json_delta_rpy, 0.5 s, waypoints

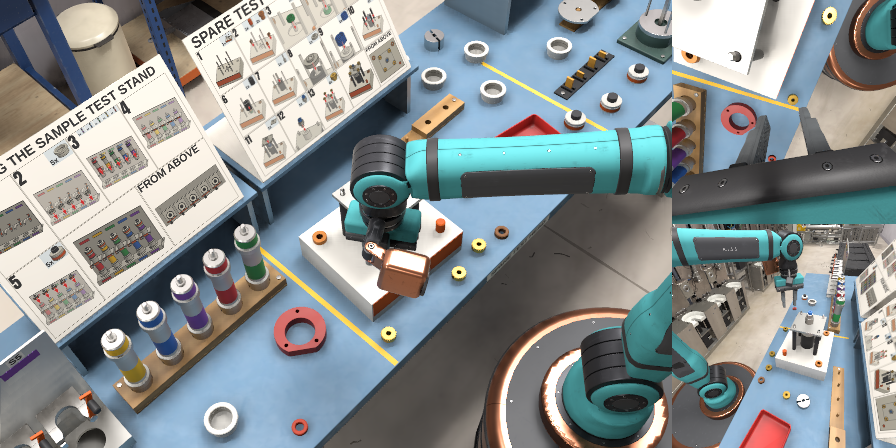R 474 190 196, 1 -1 -100, -96 -27 -1, 38. Camera 134 782 1216, 35 -49 -80, -86 -50 -7

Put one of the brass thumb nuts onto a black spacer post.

{"arm": {"position": {"x": -22.2, "y": 36.3, "z": -139.3}, "rotation": {"roll": 0.5, "pitch": 0.6, "yaw": 10.3}}}
